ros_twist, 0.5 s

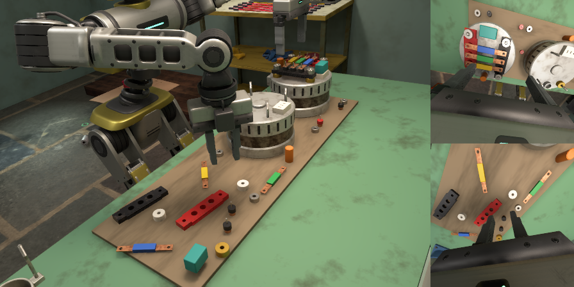R 516 -239 957, 0 0 -100, 65 76 0, 34. L 444 177 1052, 0 0 -100, 0 -100 0, 110. Base. Camera 890 -689 1338, -56 64 -52, 79 61 -10

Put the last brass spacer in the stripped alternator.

right_twist: {linear: {x: 0.114, y: -0.187, z: -0.065}, angular: {x: -0.01, y: 0.00, z: -0.70}}
right_gripper: {position: 0.037}
left_twist: {linear: {x: 0.000, y: 0.000, z: 0.000}, angular: {x: 0.00, y: 0.00, z: 0.00}}
left_gripper: {position: 0.110}
cmd_vel: {linear: {x: 0.000, y: 0.000}, angular: {z: 0.000}}
